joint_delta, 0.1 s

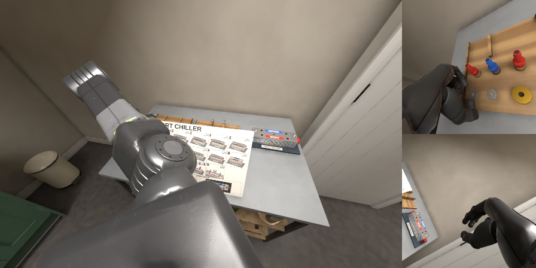R joints 102 45 -69 97 -53 45 134, 478 -29 508, 39 55 -74, -9 82 56, 14, tips 15 32 124, 24 61 126, 6 61 125, -10 40 66, -21 39 60. L joints 62 116 -134 74 151 3 -4, -46 810 29, 0 0 -100, -17 -99 0, 17, tips 17 -24 106, 17 -69 107, 6 -43 75, -10 -40 66, -21 -39 59. Torso joints 292. Base. Head 67 44. Camera 41 78 625, 25 66 -71, 92 -39 -4

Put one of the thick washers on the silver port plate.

Rt500500500r500500500l500500500 L537489465484494504503499t500500500i500500500m500500499r500500500l499500500 B500500500
